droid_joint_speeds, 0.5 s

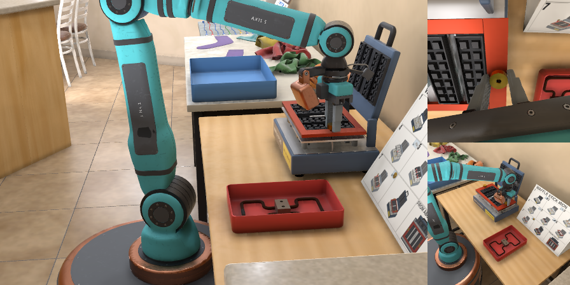R joints -9 -12 118 0 74 152, 519 72 142, 0 0 -100, 60 -80 0, 29. Camera 764 -1367 639, -35 87 -35, 93 36 -3

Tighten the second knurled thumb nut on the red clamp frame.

[0.00, 0.00, 0.00, 0.00, 0.00, -0.40, 0.69]
